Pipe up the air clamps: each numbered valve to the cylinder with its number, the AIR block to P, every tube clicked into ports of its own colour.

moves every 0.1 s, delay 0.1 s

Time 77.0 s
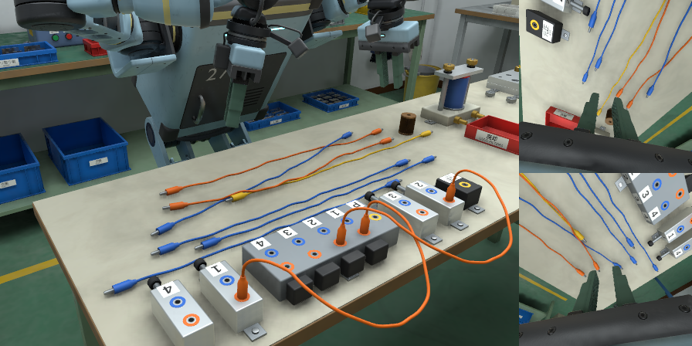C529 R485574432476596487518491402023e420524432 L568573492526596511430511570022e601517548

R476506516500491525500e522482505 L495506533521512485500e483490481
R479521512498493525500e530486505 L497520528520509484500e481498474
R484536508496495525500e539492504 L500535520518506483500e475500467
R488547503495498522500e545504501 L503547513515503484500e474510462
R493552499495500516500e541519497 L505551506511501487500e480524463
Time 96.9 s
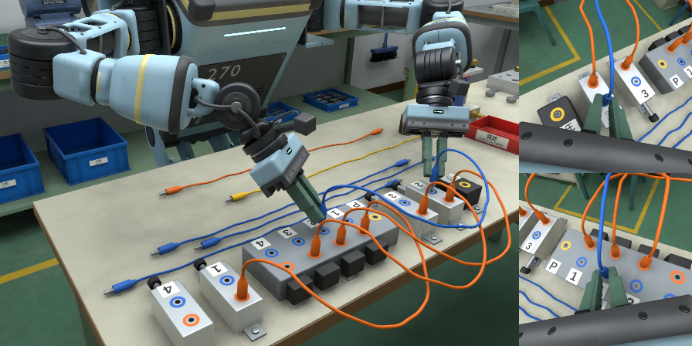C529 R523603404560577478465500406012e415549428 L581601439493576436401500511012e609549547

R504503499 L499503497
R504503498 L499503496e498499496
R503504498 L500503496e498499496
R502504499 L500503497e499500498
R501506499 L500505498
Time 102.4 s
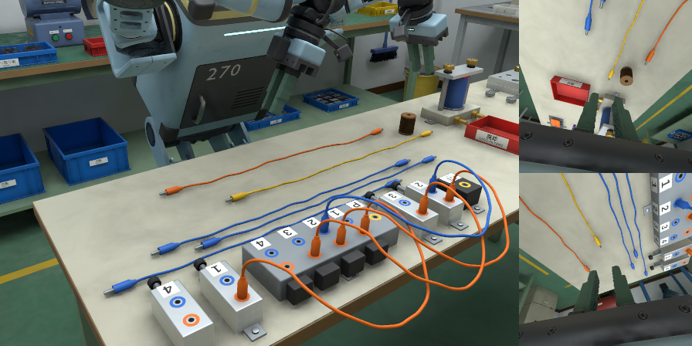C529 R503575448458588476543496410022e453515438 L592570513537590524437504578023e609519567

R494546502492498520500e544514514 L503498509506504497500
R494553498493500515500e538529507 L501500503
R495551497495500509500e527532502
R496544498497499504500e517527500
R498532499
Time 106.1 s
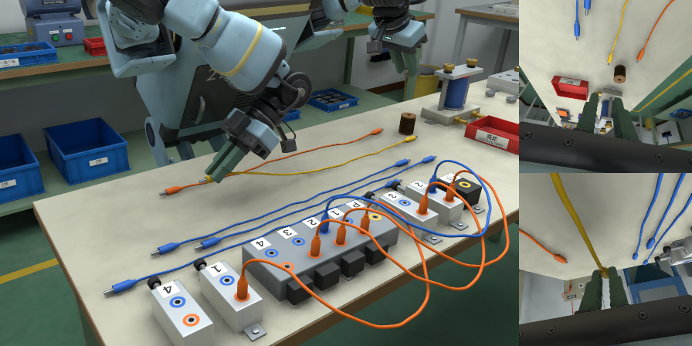C529 R475602435437565457556500417012e454520437 L580572505545583534440500580023e601514551

R487500491 L492535493507499491500e481508464
R492500494 L498539498508500490500e480507467
R495500496 L501540501507500490500e482511470
R496500497 L502539502506500491500e487520473
R497500498 L501541502504500495500e492525478
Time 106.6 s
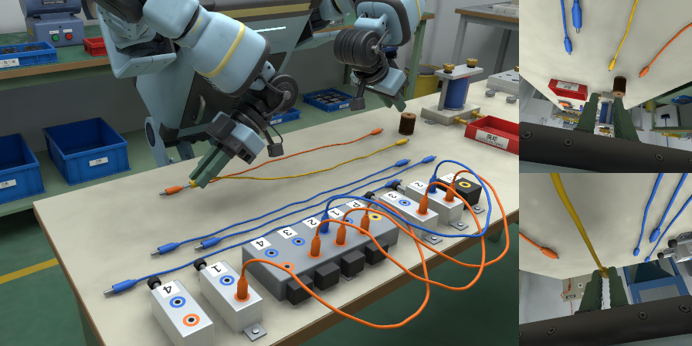C529 R470602430437565457556500417012e447519435 L577592503558568545439500579023e590517532

R498500499 L501539501502500497500
R499500500 L501530501
L501521501
L500510500
hold
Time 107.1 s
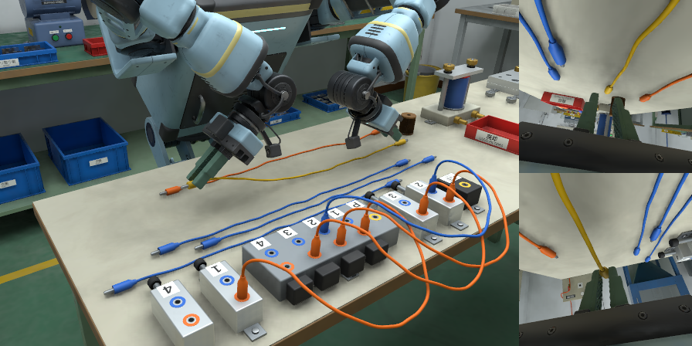C529 R469602430437564457556500417012e446519435 L578608503561564547439500579023e588529523

L500500500
hold
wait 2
L504501504500501500500
L509503509
L514506515500501501500
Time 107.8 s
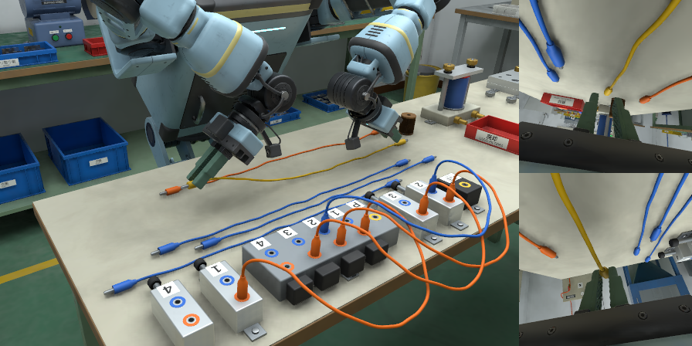C529 R469602430437565457556500417012e446519435 L578609504561564546440500580023e589529524

L517508518500502501500
L515510515
L510511510
L505511505e501503500
L503510502e499502498
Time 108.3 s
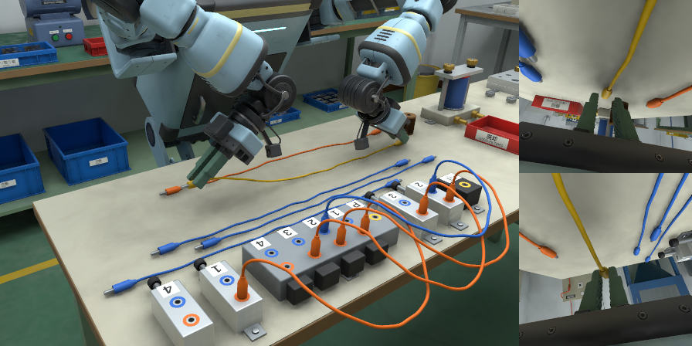C529 R469602430437564457556500417012e446519435 L586613511562565545441500581023e595531530

L501506500e500502499
Le501503500
L500502500500500501478
hold
hold
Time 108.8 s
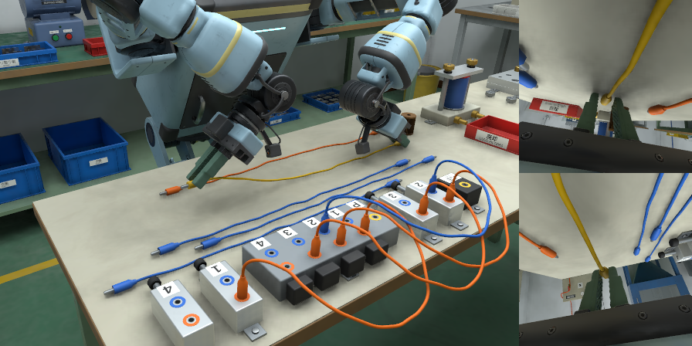C529 R469602430437564457556500417012e446519435 L587615512562564545441500581019e595531529

hold
hold
hold
R501492500 L499494501
R502481501 L498483500
R506465504500501498500 L496465497498499501500
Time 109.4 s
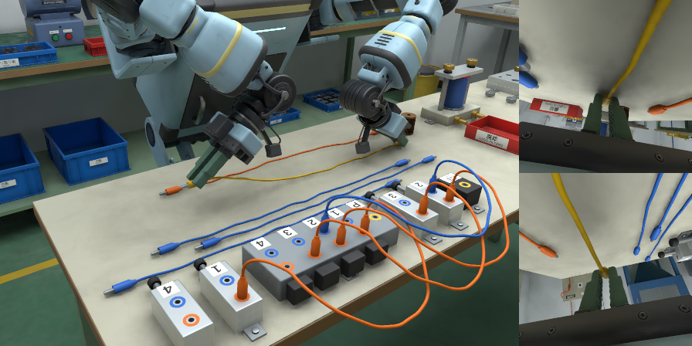C529 R469601430437564457556500417012e446518435 L587615512562565545441500581012e595531530

R511455507501503494500 L495453494495498503500e502467519
R520460510502507486500 L496456491488495507500
R528472513502510479500 L497465488482491511500
R532482513503511476500e483501498 L497474486479490513500
R533486512503512475500e483504496 L498478486479490513500
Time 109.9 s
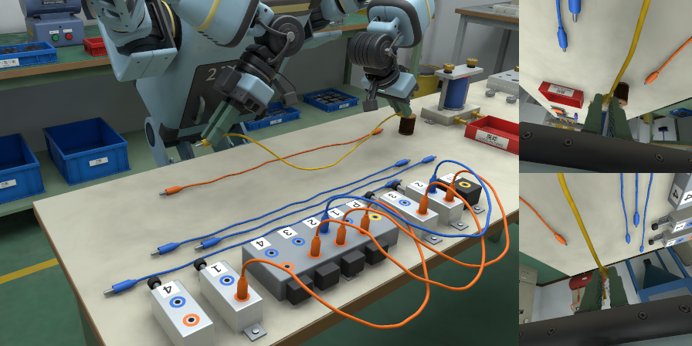C529 R478582435447577464547492412012e438508439 L584594508551578537435507576012e599517543

R532487512503512475500e485507495 L497479486479490513500
R532486513503511475500e486510494 L497478485479490513500e519509536
R533486513503511474500e487515492 L498477485479490513500
R533486512503511475500e488514493 L499478485479490513500e515514533
R532485512504511475500e490509496 L498476485478490513500e514517531
